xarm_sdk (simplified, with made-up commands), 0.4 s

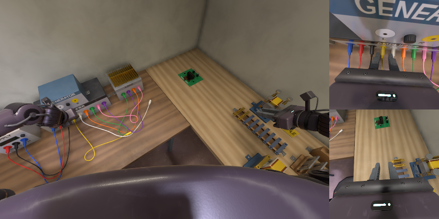R 387 -454 987, 65 30 -70, 43 -90 0, 24. L 470 477 862, 42 25 -87, 51 -86 0, 24. Base. Camera 122 -3 1476, 53 -3 -85, -6 -100 0
right.set_servo_cartesian([387.4, -453.5, 987.5, 179.9, -45.9, 25.3])
right.set_gripper_position(187)
left.set_servo_cartesian([469.9, 477.0, 862.0, 179.9, -29.1, 30.5])
left.set_gripper_position(187)
base.move(0.0, 0.0, 0.0)

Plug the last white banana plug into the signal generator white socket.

right.set_servo_cartesian([386.9, -454.1, 987.3, 180.0, -45.9, 25.2])
left.set_servo_cartesian([481.1, 398.7, 890.9, 179.9, -29.2, 23.5])
base.move(0.1, 0.0, 0.0)
